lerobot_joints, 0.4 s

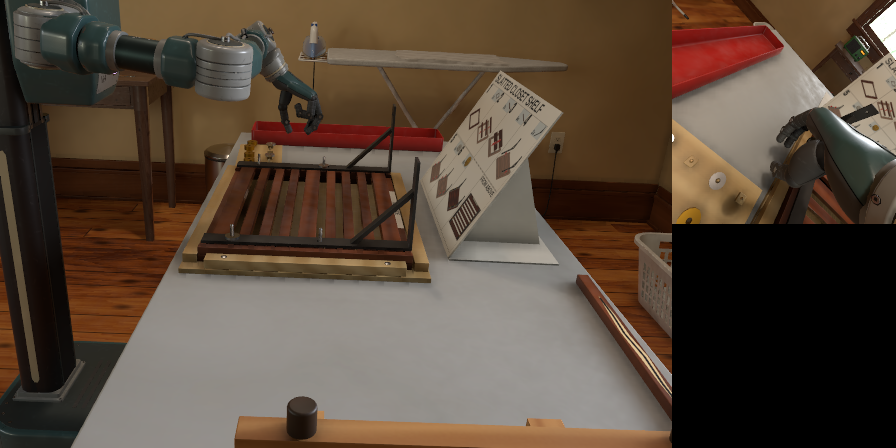R joints 85 15 -88 106 49 -85 78, 511 122 100, 0 -1 -100, 97 23 0, 29, tips 15 25 124, 23 68 125, 6 68 125, -10 39 64, -22 39 59. Torso joints 616. Base. Camera 581 -1366 464, 2 93 -38, 100 0 5
{"j1.pos": 84.6, "j2.pos": 14.9, "j3.pos": -87.7, "j4.pos": 105.6, "j5.pos": 48.9, "j6.pos": -84.8, "j7.pos": 78.1, "grip.pos": 30, "thumb_x.pos": 15.3, "thumb_y.pos": 24.9, "thumb_z.pos": 124.1, "index_x.pos": 23.3, "index_y.pos": 68.5, "index_z.pos": 125.4, "middle_x.pos": 5.9, "middle_y.pos": 68.4, "middle_z.pos": 125.4, "ring_x.pos": -9.9, "ring_y.pos": 39.1, "ring_z.pos": 64.2, "little_x.pos": -21.8, "little_y.pos": 39.5, "little_z.pos": 58.8, "t1.pos": 616.1, "forward.pos": 0.0, "left.pos": 0.0, "turn_left.pos": 0.0}

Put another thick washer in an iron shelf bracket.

{"j1.pos": 81.8, "j2.pos": 1.5, "j3.pos": -90.6, "j4.pos": 101.2, "j5.pos": 45.9, "j6.pos": -81.4, "j7.pos": 77.0, "grip.pos": 30, "thumb_x.pos": 15.2, "thumb_y.pos": 25.0, "thumb_z.pos": 124.1, "index_x.pos": 23.1, "index_y.pos": 67.8, "index_z.pos": 125.4, "middle_x.pos": 5.9, "middle_y.pos": 67.7, "middle_z.pos": 125.3, "ring_x.pos": -9.8, "ring_y.pos": 40.2, "ring_z.pos": 65.7, "little_x.pos": -21.5, "little_y.pos": 39.3, "little_z.pos": 59.3, "t1.pos": 615.2, "forward.pos": 0.0, "left.pos": 0.0, "turn_left.pos": 0.0}
